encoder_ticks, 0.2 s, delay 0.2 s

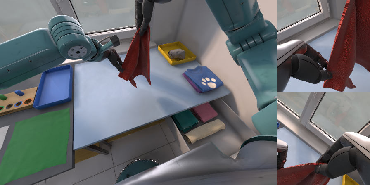R joints 98 42 -47 116 63 -98 59, 559 -161 1046, 13 18 -98, 99 7 14, 0, tips 15 36 125, 19 49 125, 4 47 125. L joints 101 18 -79 102 60 -70 85, 548 -69 910, -13 -40 -91, -98 17 7, 0, tips 15 -40 125, 23 -55 127, 4 -48 124. Torso joints 164. Base. Head -20 54. Camera 202 -25 1205, 55 -20 -81, -34 -94 0
3162,2523,1516,3372,2770,934,2720,0,15,36,125,19,49,125,4,47,125,3196,2256,1145,3207,2735,1249,3013,0,15,-40,125,23,-55,127,4,-48,124,164,0,0,2048,1819,2668

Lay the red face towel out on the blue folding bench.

3165,2523,1518,3370,2773,932,2719,0,17,56,118,20,37,120,4,43,123,3196,2271,1138,3215,2739,1269,3017,19,15,-27,124,21,-66,126,4,-67,125,163,0,0,2048,1820,2668
